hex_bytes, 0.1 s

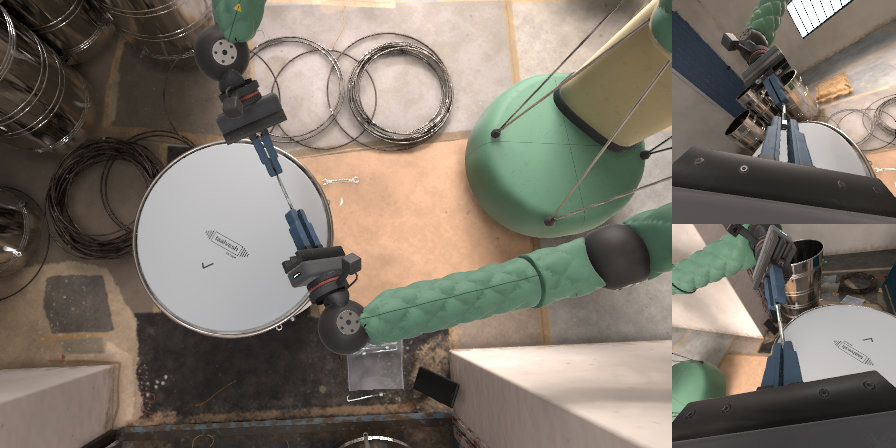R -108 787 226, 35 53 -77, -91 0 -42, 2. L -66 781 134, -41 17 90, 64 75 15, 10. Camera 1534, 1 99 15, 100 -1 0

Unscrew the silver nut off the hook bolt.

800800800800800800FFF80380480080B803555F13
